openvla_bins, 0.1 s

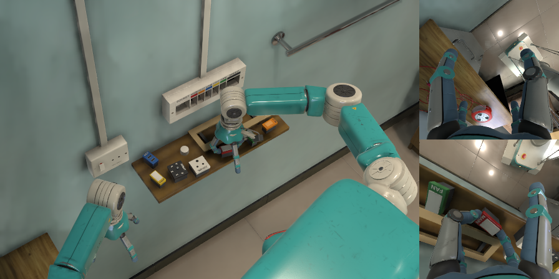R 54 26 1703, -4 58 81, -94 25 -22, 38, tips 0 -26 122, 84 0 118, 0 26 122, -85 0 118. L -238 250 1432, -5 58 81, 68 -58 45, 126, tips 0 73 123, 73 0 123, 0 -73 123, -73 0 123. Base. Camera 1431, 5 -58 -81

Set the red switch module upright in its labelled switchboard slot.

128 126 125 136 128 140 48 128 128 128 126 128 129 128 128 128 129 128 129 128 128 128 128 128 128 255 128 128 128 128 128 128 128 128 128 128 128 128 128 128 128
